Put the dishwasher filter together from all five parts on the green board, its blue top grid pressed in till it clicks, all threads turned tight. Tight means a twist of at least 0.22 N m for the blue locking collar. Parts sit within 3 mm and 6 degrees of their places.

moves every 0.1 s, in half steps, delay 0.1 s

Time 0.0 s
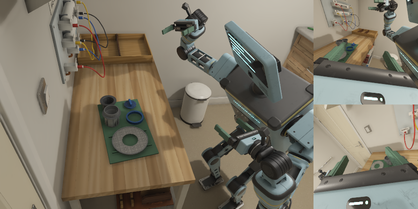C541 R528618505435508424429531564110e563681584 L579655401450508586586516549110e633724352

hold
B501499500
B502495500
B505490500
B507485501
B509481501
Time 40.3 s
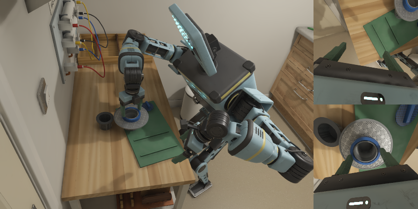C541 R486700455500600500574500567081e481646532 L536683389453587516532500595110e631663364

R498500500502392500500e496512497
R500500500502392500500
R500500498502392500500
R500502500500392500500
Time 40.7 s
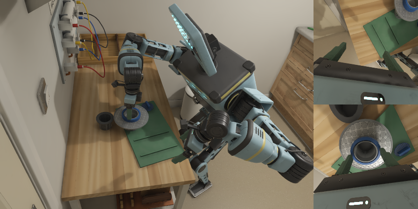C541 R486700455500600500502500600081e480649531 L536683389453587516532500595110e631663364

R500500500500392500500
R500500500502392500500
R500500498502392500500e498510500
R500500500500392500500
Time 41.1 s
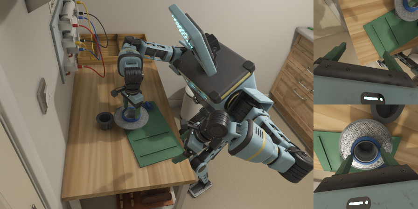C541 R486700455500600501428500570081e479654531 L536683389453587516532500595110e631663364

R500500500500392500500
R500500500502392500500
R500502500502392500500
R500502498500392500500
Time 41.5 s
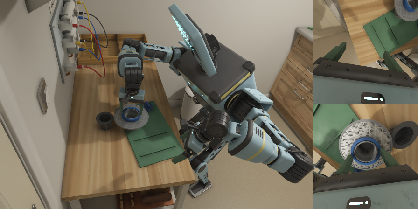C541 R486700455500600500400500495081e478656530 L536683389453587516532500595110e631663364

R500500500500392500500e498508502
R500500500502392500500
R500500500502390500500
R500502500502390500500
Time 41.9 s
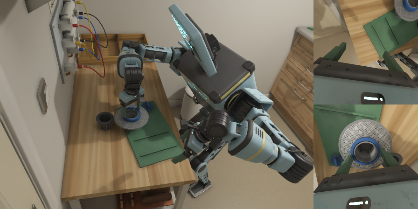C541 R486700455500600500435500424081e477659530 L536683389453587516532500595110e631663364

R500500500500392500500
R500500500502392500500
R500500500502392500500e500500500
R502500498500392500500
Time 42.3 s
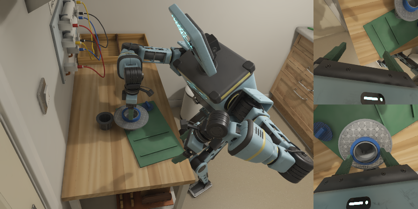C541 R486700455500600500512500401081e477662530 L536683389453587516532500595110e631663364

R500500498500392500500
R500502500502392500500e500490500
R500500500502392500500
R500502500500400500500
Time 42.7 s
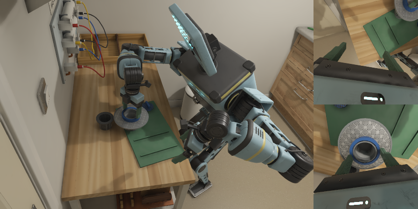C541 R486701455500600500581499441081e477661530 L536684389453587516532500595110e632663364

R500520502500438500500
R498534502500484502500
R498526502500542500500e498506502
R496526501502588498500e499498504
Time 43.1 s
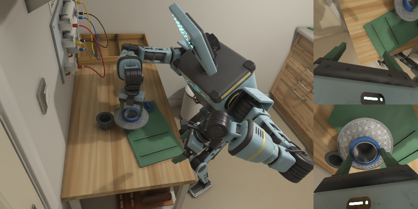C541 R486702455500600499599500484081e477663530 L536683389453587516532500595110e632663364

R498526502502606498500
R498526502500610500500
R500526502500610500500
R500526502500610498500
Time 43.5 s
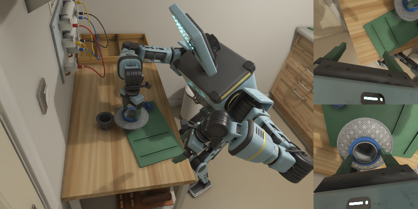C541 R486702455499600499564500423081e477660530 L536683389453587516532500595110e631663364

R500526502498612498500e499500504
R502526502498612498500e499498504
R502526500498610498500e499500506
R502528500498610498500e499500506
